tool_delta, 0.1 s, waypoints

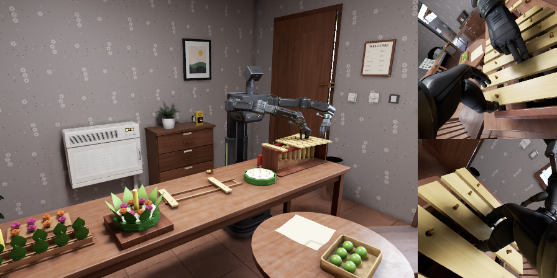R 717 522 1966, 1 100 -3, 82 1 57, 40, tips 13 12 105, 20 66 105, 5 65 105, -8 36 47, -18 35 42. L 853 483 1961, 0 100 0, 54 0 84, 41, tips 13 -13 105, 20 -66 105, 5 -66 105, -8 -34 55, -18 -33 50. Base. Camera 1488, 0 25 97, 100 1 0

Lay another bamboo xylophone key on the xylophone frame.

R500489475500501500501i500500500m500502500r500500500l501499501 L514470498500500500499t500500500i500501500m500499500r500500500l500500499 B500500500
